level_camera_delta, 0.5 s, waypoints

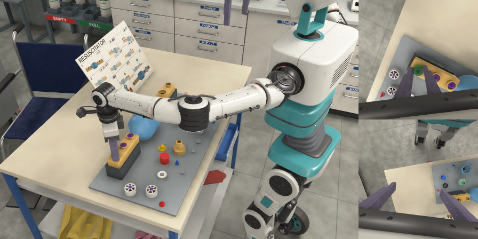R 235 601 1405, 0 100 0, -64 0 -77, 128. L -236 875 868, 0 100 0, -23 0 97, 29. Base. Camera 984, -1 64 77, 100 1 0

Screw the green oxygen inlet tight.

R500500500 L500500501500635500490 B500500500
